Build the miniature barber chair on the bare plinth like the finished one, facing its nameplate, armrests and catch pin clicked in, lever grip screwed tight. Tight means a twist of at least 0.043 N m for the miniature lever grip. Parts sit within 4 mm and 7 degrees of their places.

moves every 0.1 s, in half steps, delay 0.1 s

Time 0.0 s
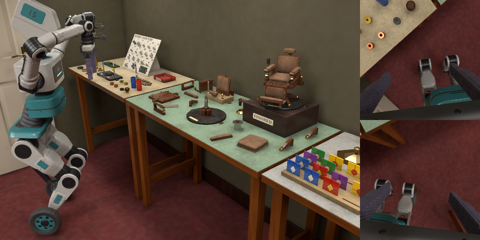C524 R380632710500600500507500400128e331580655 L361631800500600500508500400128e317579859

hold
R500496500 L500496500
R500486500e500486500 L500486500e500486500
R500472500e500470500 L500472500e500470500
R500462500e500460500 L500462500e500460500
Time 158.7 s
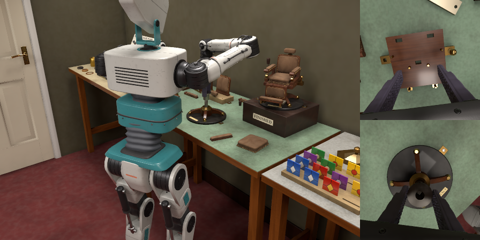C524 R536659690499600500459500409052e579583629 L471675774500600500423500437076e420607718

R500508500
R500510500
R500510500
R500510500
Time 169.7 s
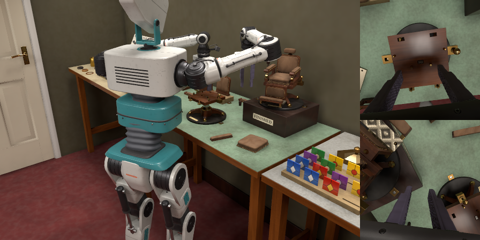C524 R586642670500600500400500497036e594578596 L532650690500600501560501420076e460597703

B500500538
R499500502 L499500502 B500500545
B500500553
B500500559
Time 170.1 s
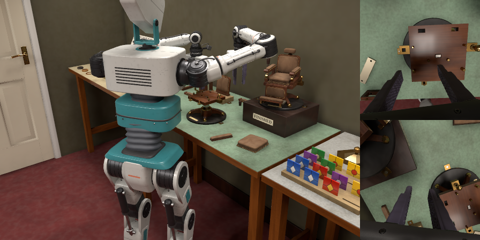C524 R577642684500600499401500486036e593578611 L522650697500600501569501427076e448597702

B500500565
B500500569
R499500502 B500500574
L497500500 B500500577
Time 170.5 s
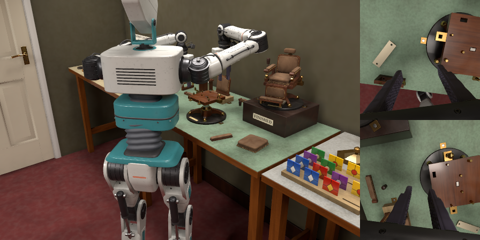C524 R559642705500600499406500467036e589578637 L501650707500600501581500442076e428597698

B500500579
B500500580
R500500500502498501500 L501500498499498502500 B500500581
B500500581
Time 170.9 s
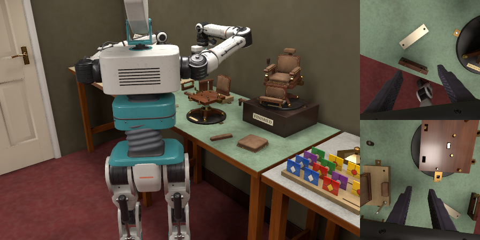C524 R530642725500600499416500446036e576578666 L474650714500600501593500463076e405597687

L500500500500500500500 B500500579
B500500576
B500500573
B500500569
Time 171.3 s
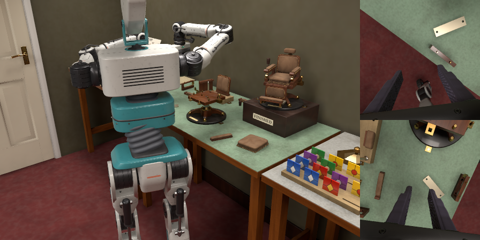C524 R498642738500600499432499426036e557579692 L446650714500600500599500487076e386597671

R501500498 B500500563
B500500557
B500500551
B500500544
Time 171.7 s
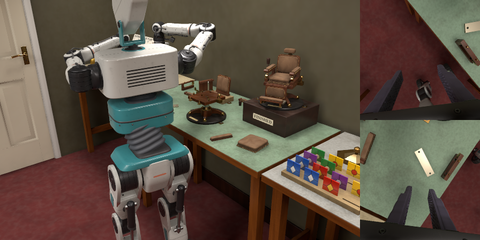C524 R470642743500600499448499414036e537579709 L424650709500600500600500507076e374597655

R502500501 L502500501 B500500536
B500500527
R503500500500502500500 B500500519
B500500510
